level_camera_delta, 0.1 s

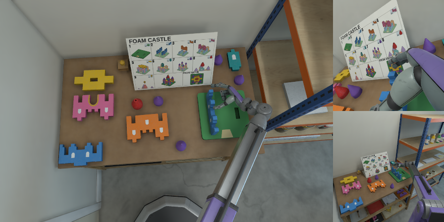R 226 1055 382, -93 37 -6, -6 1 100, 93, tips 15 -9 122, 24 102 119, 6 104 123, -8 31 78, -18 32 70. Base. Camera 2004, 0 96 28, 100 0 0

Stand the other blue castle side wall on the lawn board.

R497453500506499496500t500500500i500500500m500500500r500500499l500500501 B500500500
